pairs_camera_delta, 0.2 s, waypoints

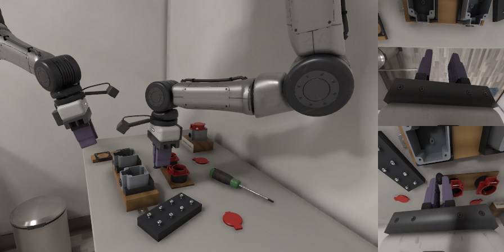R -73 90 625, -8 95 30, -46 -30 84, 9. L -259 33 604, 25 90 34, 31 26 -91, 34. Base. Camera 372, 4 -95 -30

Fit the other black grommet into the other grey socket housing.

R: position x=-24 y=-36 z=+14 rotation rx=-0.7 ry=-9.8 rz=+8.2 grip=-9 | L: position x=+2 y=-25 z=+51 rotation rx=+3.0 ry=+6.5 rz=-7.7 | base forward=+0 left=+0 turn_left=+0.0
